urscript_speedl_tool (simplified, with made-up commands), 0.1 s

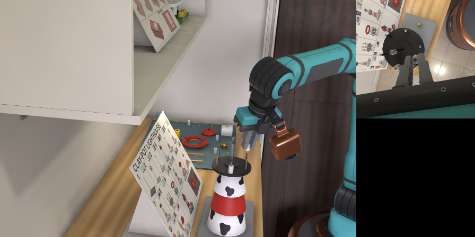R 208 503 1088, -11 94 33, 94 -1 34, 12. Camera 1557, 1 37 93, 100 -3 0

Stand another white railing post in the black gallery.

speedl(in_tool([-0.026, -0.006, 0.022, 0.00, 0.00, 0.00]), a=5)
rq_move(255)
